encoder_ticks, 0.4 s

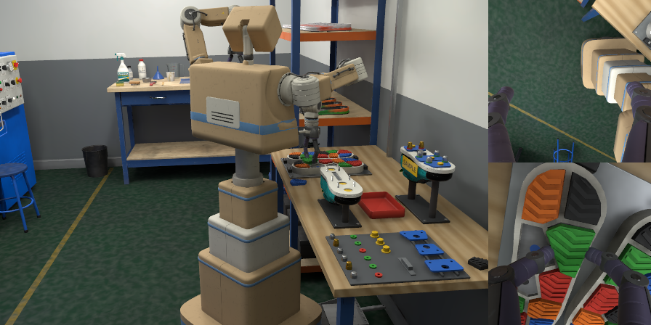R joints 102 3 -111 111 -67 2 126, 299 -85 58, 0 0 -100, 34 94 -1, 34, tips 0 -25 146, 0 25 147. L joints -4 147 30 108 -83 59 -139, 286 373 385, 0 0 -100, 0 -100 0, 126, tips 0 75 146, 0 -74 147. Torso joints 486. Base. Camera -1219 -1316 649, 64 70 -30, 73 -68 -2
3203,2086,783,3311,1281,2074,3485,34,0,-25,146,0,25,147,2008,3717,2395,3278,1107,2716,471,126,0,75,146,0,-74,147,486,0,0,2048

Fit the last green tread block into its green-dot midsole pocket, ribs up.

3201,2085,777,3309,1287,2071,3482,19,0,-17,144,0,12,143,2007,3714,2395,3282,1109,2713,475,126,0,75,146,0,-74,147,487,0,0,2048
